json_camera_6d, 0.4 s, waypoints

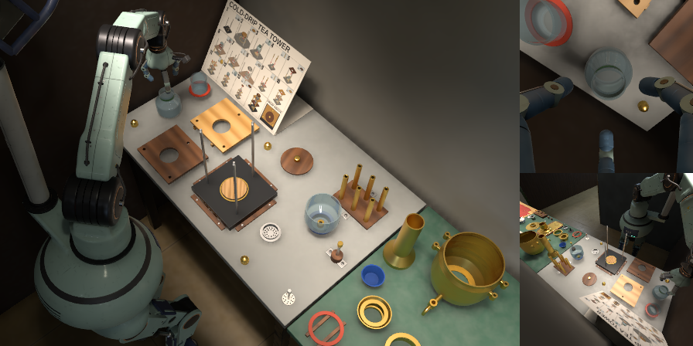R -324 -316 1876, 0 55 83, -66 62 -41, 79, tips 0 -48 146, 41 24 146, -41 24 147. Base. Camera 2256, 1 -56 -83
{"arm": {"position": [-0.324, -0.316, 1.876], "rotation": [0.747, 0.555, -0.366, -0.664, 0.622, -0.415], "gripper": 0.079, "thumb": [0.000, -0.048, 0.146], "index": [0.041, 0.024, 0.146], "middle": [-0.041, 0.024, 0.147]}, "base": [0.000, 0.000, 0.000]}

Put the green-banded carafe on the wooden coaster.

{"arm": {"position": [-0.327, -0.280, 1.926], "rotation": [0.747, 0.555, -0.366, -0.665, 0.621, -0.415], "gripper": 0.065, "thumb": [0.000, -0.039, 0.146], "index": [0.034, 0.020, 0.146], "middle": [-0.035, 0.020, 0.147]}, "base": [0.000, 0.000, 0.000]}
